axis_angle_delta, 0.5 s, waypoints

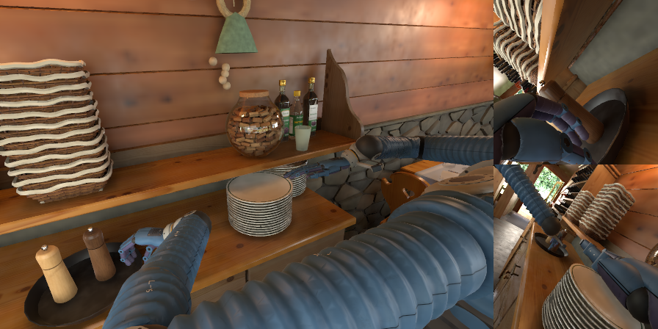R 430 198 1132, 1 44 -90, 42 81 40, 31, tips 62 120 84, 27 161 111, 4 173 117, -18 163 112. L 542 789 1019, 24 44 -86, -42 -76 -50, 33, tips 14 -17 144, 23 -64 142, 6 -64 143, -11 -65 137. Camera -116 731 1558, 83 -40 -39, -45 -89 -4

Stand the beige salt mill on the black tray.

right position: 0.0 0.0 0.0; rotation: 0.15 -0.97 0.20 0.6; gripper: 3.1; thumb: 0.0 0.0 0.0; index: 0.0 0.0 0.0; middle: 0.0 0.0 0.1; ring: 0.0 0.0 0.0
left position: -4.2 -5.0 8.6; rotation: -0.59 0.04 0.80 0.5; gripper: 6.8; thumb: 0.1 1.9 -0.3; index: 0.0 -2.0 0.0; middle: 0.0 -2.0 -0.1; ring: 0.1 -2.0 0.0
